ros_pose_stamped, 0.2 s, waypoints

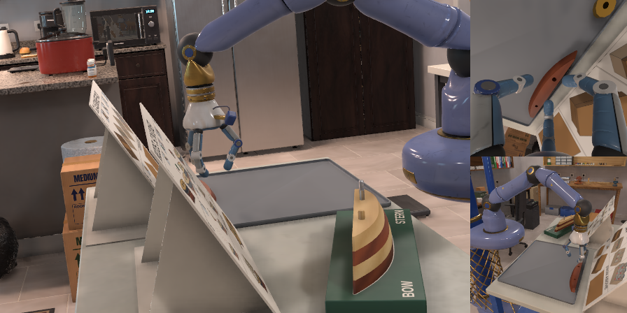R 622 -80 76, -3 1 -100, 100 1 -3, 51, tips 0 -35 142, 28 17 142, -28 16 141. Base. Camera 780 1428 441, -14 -97 -22, -98 16 -9
pose: {position: {x: 0.6223, y: -0.0803, z: 0.0757}, orientation: {x: -0.703, y: -0.711, z: 0.007, w: 0.014}}
gripper: {position: 0.0513}
thumb: {thumb_x: 0.0000, thumb_y: -0.0353, thumb_z: 0.1420}
index: {index_x: 0.0283, index_y: 0.0167, index_z: 0.1417}
middle: {middle_x: -0.0283, middle_y: 0.0164, middle_z: 0.1413}
base: {forward: 0.0000, left: 0.0000, turn_left: 0.000}

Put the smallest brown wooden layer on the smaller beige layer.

pose: {position: {x: 0.6385, y: -0.1215, z: 0.0594}, orientation: {x: -0.697, y: -0.717, z: -0.006, w: -0.001}}
gripper: {position: 0.0542}
thumb: {thumb_x: 0.0000, thumb_y: -0.0343, thumb_z: 0.1400}
index: {index_x: 0.0283, index_y: 0.0167, index_z: 0.1407}
middle: {middle_x: -0.0283, middle_y: 0.0164, middle_z: 0.1403}
base: {forward: -0.0002, left: -0.0001, turn_left: 0.001}
